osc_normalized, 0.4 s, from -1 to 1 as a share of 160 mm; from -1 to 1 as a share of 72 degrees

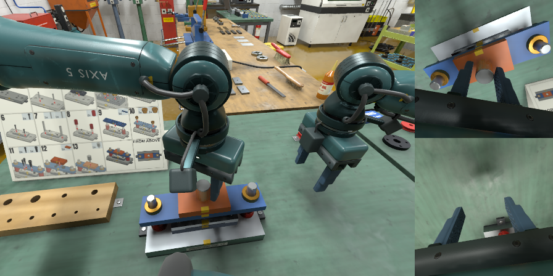R 345 -269 109, 0 0 -100, -100 0 0, 66. L 316 -33 138, 1 1 -100, 56 83 1, 35. Base. Head -8 40. Camera 114 -12 427, 76 -11 -64, -14 -99 0

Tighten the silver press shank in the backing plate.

[0.000, 0.000, 0.000, 0.000, 0.000, 0.000, -0.20, 0.002, -0.001, -0.002, -0.007, -0.006, 0.672, 0.36, 0.000, 0.000, 0.000, 0.000, 0.000]
